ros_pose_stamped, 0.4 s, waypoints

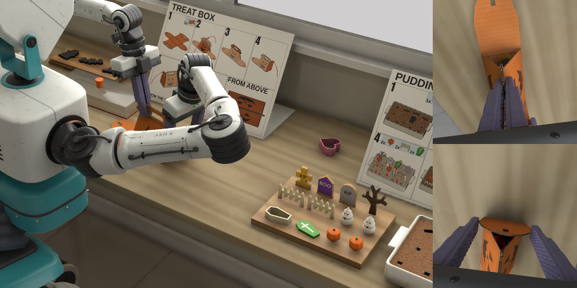R 377 -193 64, 2 27 -96, -100 7 0, 84. L 390 -57 99, -2 -20 -98, 100 -8 0, 4. Base. Camera -741 -1285 1111, 63 54 -56, 65 -76 0
right_pose: {position: {x: 0.3772, y: -0.1928, z: 0.0638}, orientation: {x: -0.674, y: 0.726, z: 0.091, w: 0.102}}
right_gripper: {position: 0.0838}
left_pose: {position: {x: 0.3895, y: -0.0571, z: 0.0987}, orientation: {x: 0.732, y: 0.674, z: -0.074, w: 0.069}}
left_gripper: {position: 0.0036}
base: {forward: 0.0000, left: 0.0000, turn_left: 0.000}

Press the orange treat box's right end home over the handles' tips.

right_pose: {position: {x: 0.3793, y: -0.1722, z: 0.0677}, orientation: {x: -0.666, y: 0.722, z: 0.127, w: 0.137}}
right_gripper: {position: 0.0815}
left_pose: {position: {x: 0.3893, y: -0.0578, z: 0.0986}, orientation: {x: 0.731, y: 0.675, z: -0.075, w: 0.070}}
left_gripper: {position: 0.0024}
base: {forward: -0.0001, left: 0.0000, turn_left: 0.000}
